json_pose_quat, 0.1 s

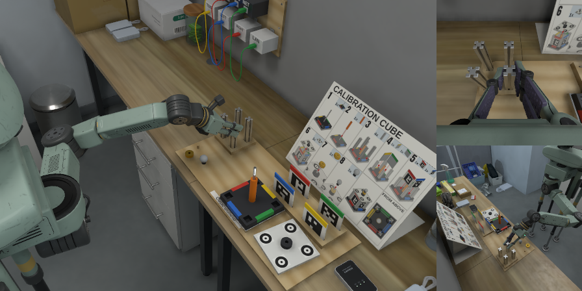R 817 212 106, 78 2 -62, 3 -100 0, 19. Base. Camera 250 -649 985, 37 63 -68, 86 -50 1
{"arm": {"position": [0.817, 0.212, 0.106], "rotation": [0.005, -0.900, -0.012, -0.435], "gripper": 0.019}, "base": [0.000, 0.000, 0.000]}

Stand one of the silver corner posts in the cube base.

{"arm": {"position": [0.817, 0.210, 0.123], "gripper": 0.009}}
